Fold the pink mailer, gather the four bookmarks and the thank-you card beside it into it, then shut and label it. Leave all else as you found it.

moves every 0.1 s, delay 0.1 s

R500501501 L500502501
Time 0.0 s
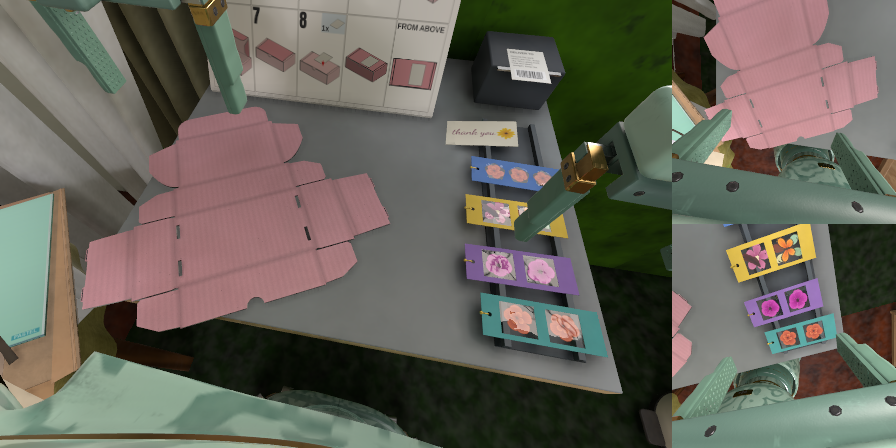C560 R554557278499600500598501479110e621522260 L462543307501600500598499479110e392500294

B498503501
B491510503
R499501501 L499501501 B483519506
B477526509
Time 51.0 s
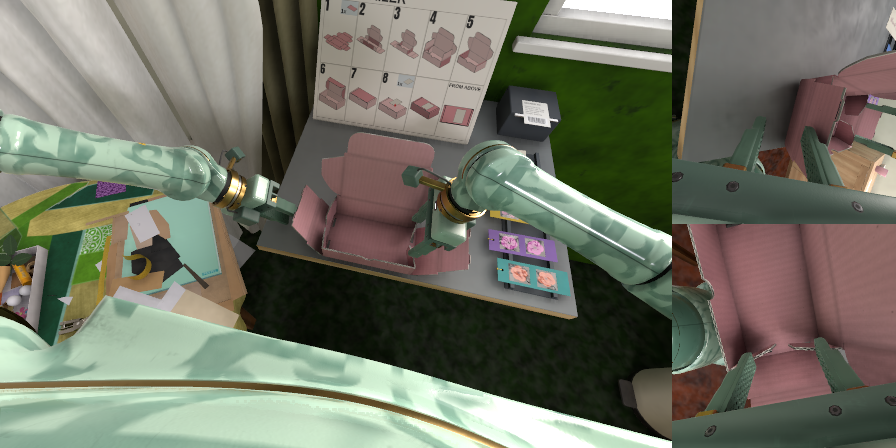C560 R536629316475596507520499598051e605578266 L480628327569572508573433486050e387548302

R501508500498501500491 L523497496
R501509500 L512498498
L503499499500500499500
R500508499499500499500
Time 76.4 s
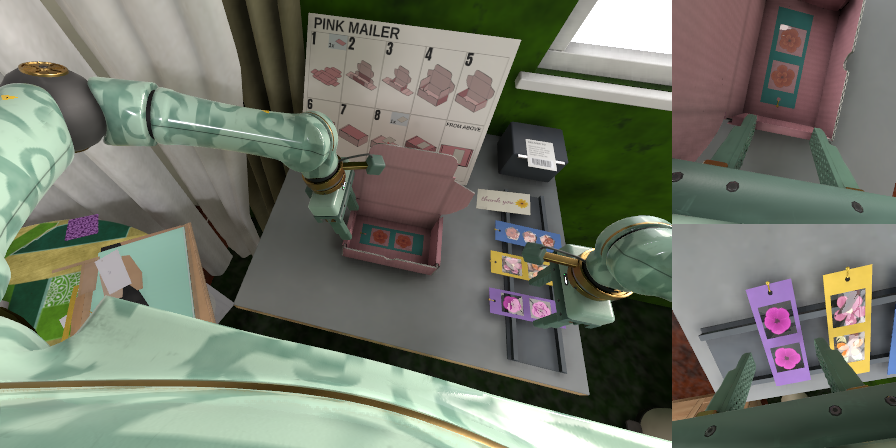C560 R589633287500600500521500598065e631563231 L506628325534594493479501402059e419557320

R500511502
R499519503500500500495
R499520502
R500516502
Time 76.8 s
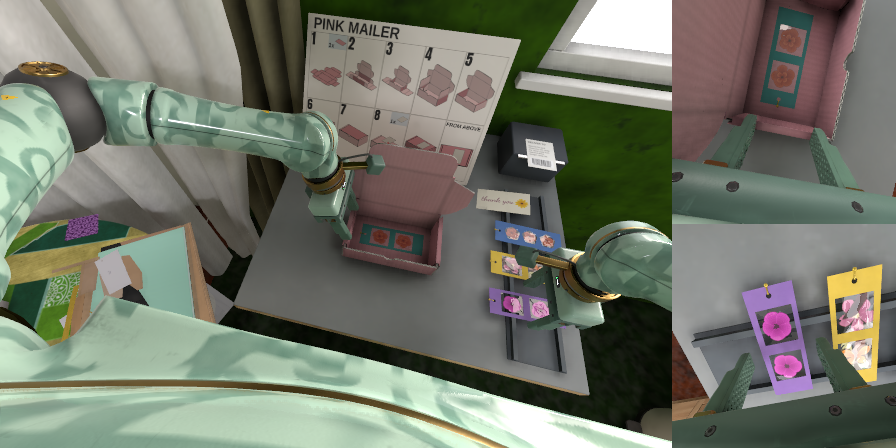C560 R588639287500600500521500598068e630566232 L506628325534594493479501402059e419557320

R500510501500500500505
R501505501
hold
hold
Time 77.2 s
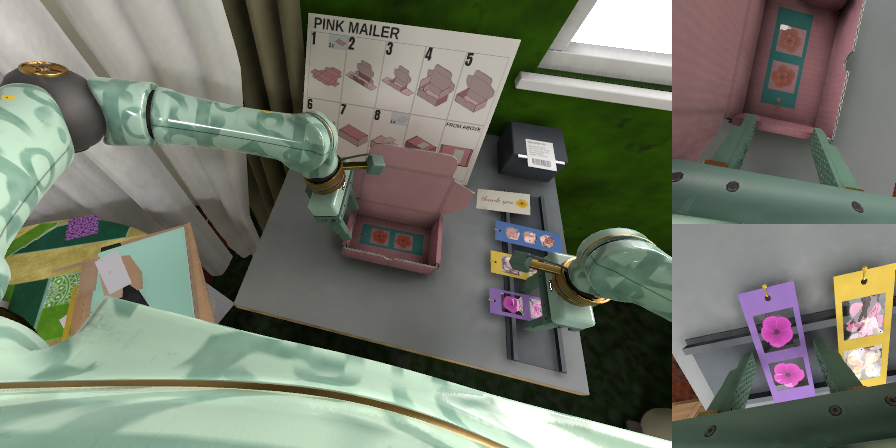C560 R588641287500600500521500598063e630567232 L506628325534594493479501402059e419557320

R501501502500500500483
hold
R500501502
R500496502
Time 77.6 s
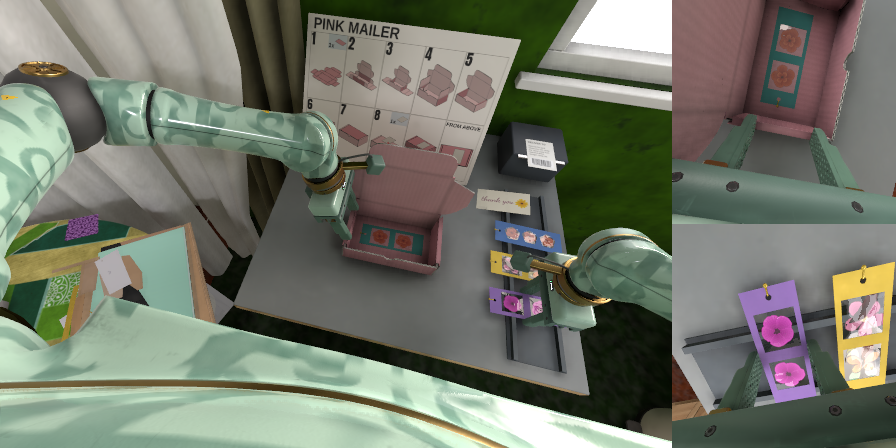C560 R589641287500600500521500598049e630567232 L506628325534594493479501402059e419557320

R500489502500500500496
R501481504
R501476505499500500500
R501484505
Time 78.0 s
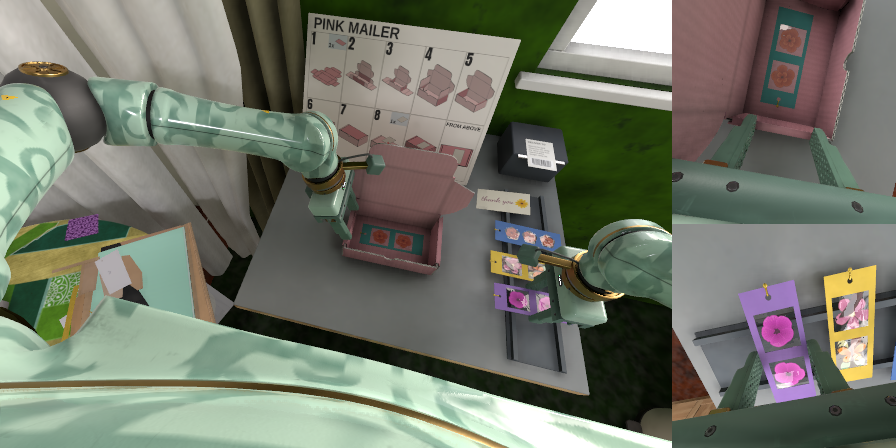C560 R589632288500600501521499598049e631563232 L506628325534594493479501402059e419557320

R501496503
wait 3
R500502502
hold
hold
R501502502
hold
hold
R489497519501500500500
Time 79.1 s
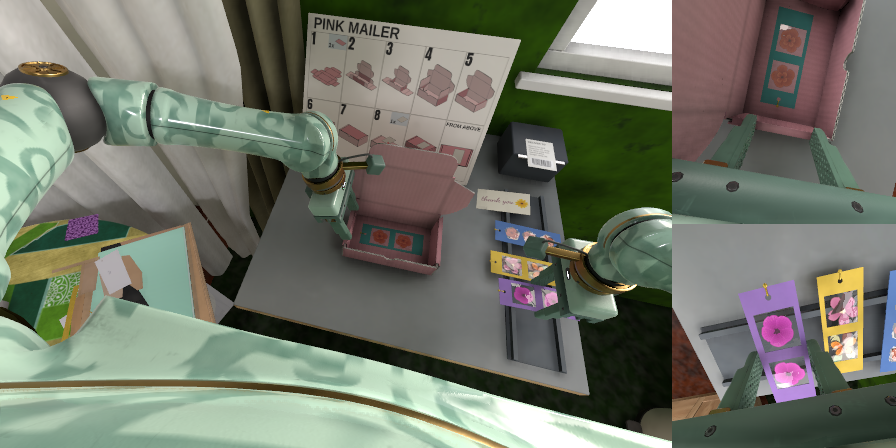C560 R589631288500600500521500598049e631563233 L506628325534594493479501402059e419557320

R478491536502500499500
R470487548502500499500
R465486551503500499500
R456489544503500499500
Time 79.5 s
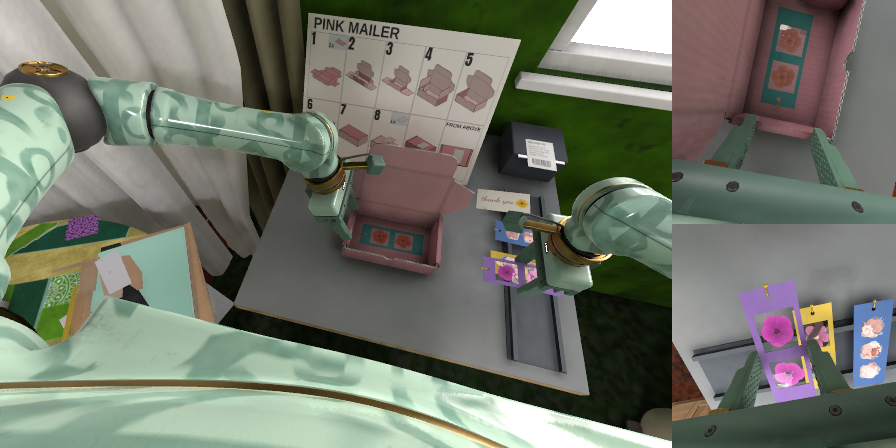C560 R578626303501600503521497598049e623569251 L506628325534594493479501402059e419557320

R447494534
R441498524501500500500
R439501518
R437502516e459509535
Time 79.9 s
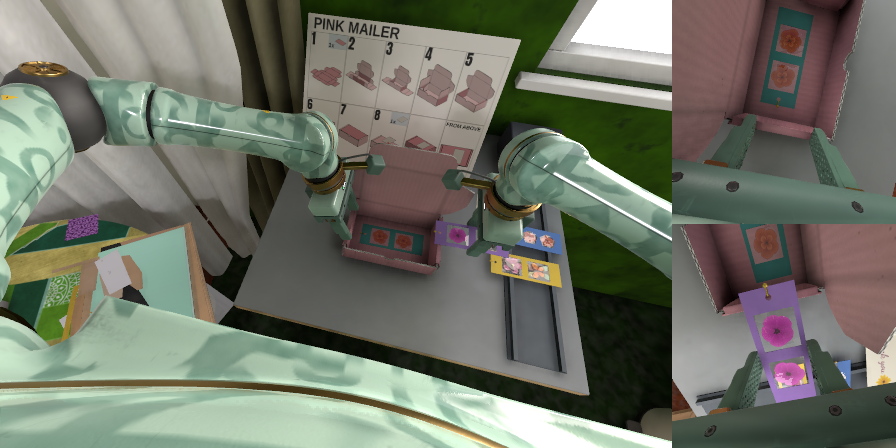C560 R555623315502600504521495598049e607573270 L506628325534594493479501402059e419557320

R439504516501500501500
R450515516
R464529514
R482539510
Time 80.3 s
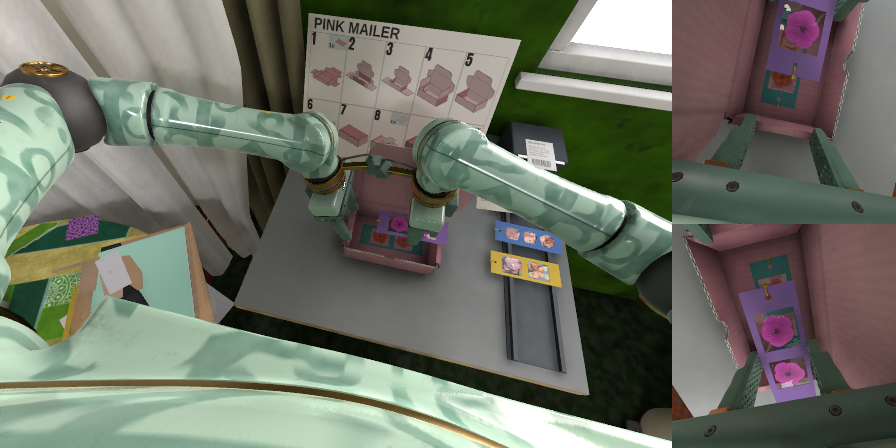C560 R530627321501600504521495598049e589578280 L506628325534594493479501402059e419557320

R496541506 L500509501
R502531503
R502518502
R502509502
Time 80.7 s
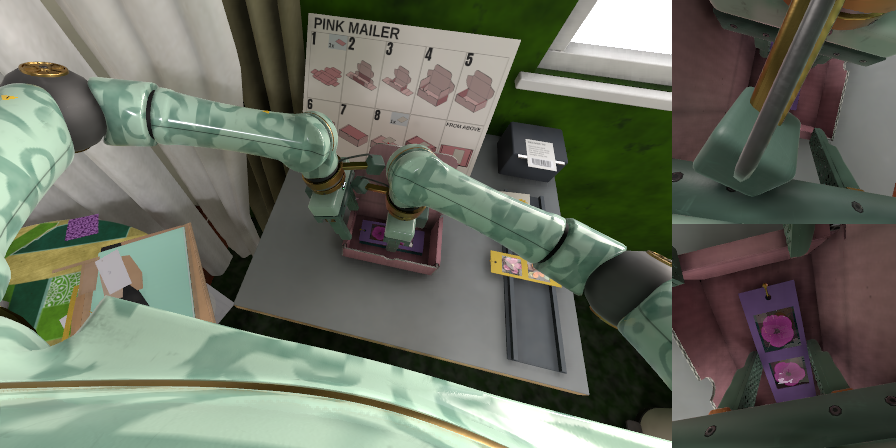C560 R527640323501600505521495598049e585584278 L506628325534594493479501402059e419557320

R502504502500500500514
R501503502500500499510
hold
R501502502
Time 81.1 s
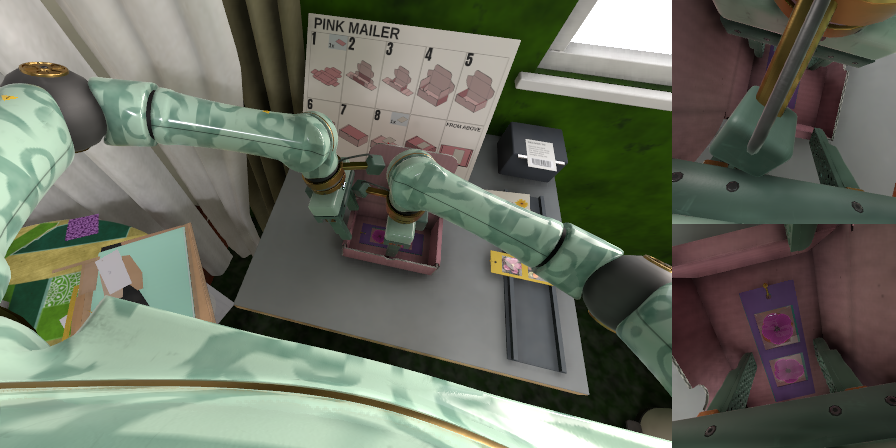C560 R528642323502600505521494598059e585584278 L506629325534594493479501402059e419557320

R502499502
R504480500
R509462496
R523461491499500501500
